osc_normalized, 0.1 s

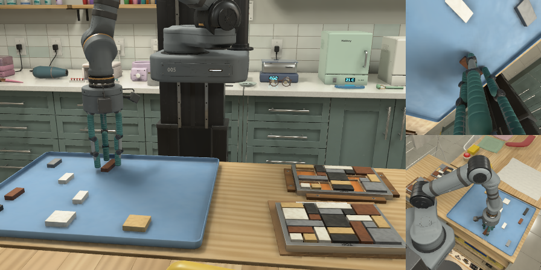R 366 -163 26, 0 -1 -100, -9 -100 1, 45. Base. Camera 1324 215 406, -95 -12 -30, -12 99 0

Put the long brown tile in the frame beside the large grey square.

[0.000, 0.002, -0.001, 0.000, 0.000, 0.000, 0.92, 0.000, 0.000, 0.000]
